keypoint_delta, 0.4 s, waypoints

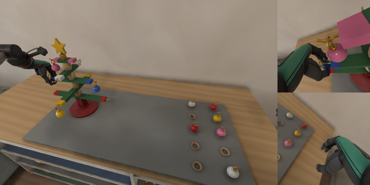R 460 339 260, -1 100 0, 25 0 97, 48, tips 15 15 124, 24 78 126, 6 78 125, -10 40 66, -22 39 59. L -457 345 560, 10 100 2, 17 0 -99, 27, tips 16 -23 124, 24 -65 125, 7 -64 126, -10 -43 57, -22 -42 52. Base. Head 14 30. Camera 524, -2 62 79, 100 4 0

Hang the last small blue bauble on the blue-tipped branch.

R500500500499500496501500504t500500500i500500500r500500500l500500500 L514511496499501515504501486t501491498i499506498m499502499r500500500l501500501 B500500500 E499500
